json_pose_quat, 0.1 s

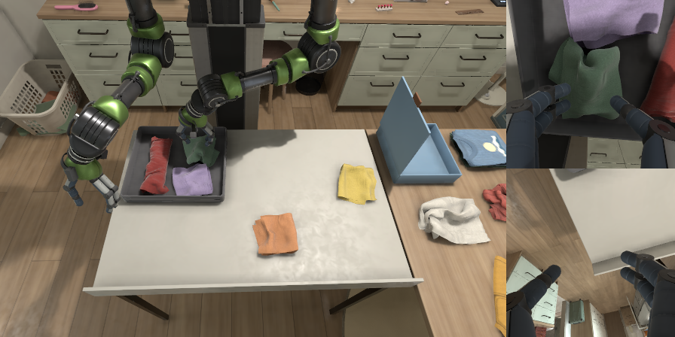R 465 -352 161, 42 0 -91, 20 98 9, 77, tips 0 -48 145, 12 46 146, -12 46 146. L 177 -112 70, 0 -1 -100, -1 -100 1, 51, tips 0 34 146, 12 -34 147, -12 -33 146. Base. Camera 828 35 868, -55 5 -83, 4 100 3
{"right": {"position": [0.465, -0.352, 0.161], "rotation": [0.213, 0.106, 0.971, 0.023], "gripper": 0.077, "thumb": [0.000, -0.048, 0.145], "index": [0.012, 0.046, 0.146], "middle": [-0.012, 0.046, 0.146]}, "left": {"position": [0.177, -0.112, 0.070], "rotation": [0.003, 1.000, -0.003, 0.000], "gripper": 0.051, "thumb": [0.000, 0.034, 0.146], "index": [0.012, -0.034, 0.147], "middle": [-0.012, -0.033, 0.146]}, "base": [0.000, 0.000, 0.000]}

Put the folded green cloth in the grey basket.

{"right": {"gripper": 0.078, "index": [0.012, 0.047, 0.146], "middle": [-0.012, 0.047, 0.146]}, "left": {"position": [0.149, -0.113, 0.063], "rotation": [0.004, 1.000, -0.003, -0.001], "gripper": 0.036, "thumb": [0.000, 0.023, 0.144], "index": [0.012, -0.026, 0.146], "middle": [-0.012, -0.025, 0.145]}}
